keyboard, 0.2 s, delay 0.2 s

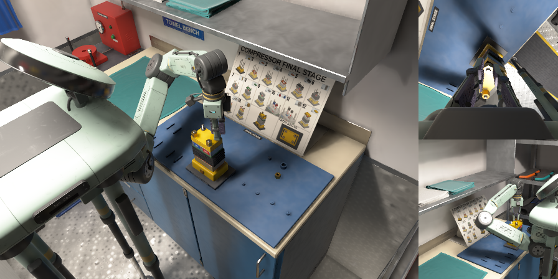R -34 702 743, 0 100 0, -14 0 -99, 18. Base. Camera 912, -6 70 71, 100 9 0

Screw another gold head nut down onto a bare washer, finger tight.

> d1 w1 e23 x9
